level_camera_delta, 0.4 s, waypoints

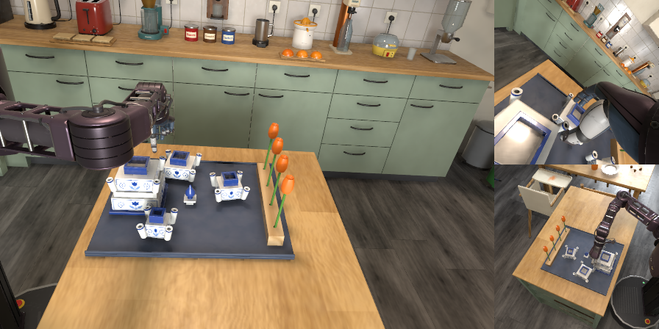R -202 511 874, 0 100 0, -1 0 100, 55, tips 13 7 105, 20 76 106, 5 75 105, -8 34 55, -18 33 50. Base. Camera 1534, 5 54 84, 100 -9 0

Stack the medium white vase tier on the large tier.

R552555572500509500509t500494499i500502499m500503500r500500500l500500501 B500500500
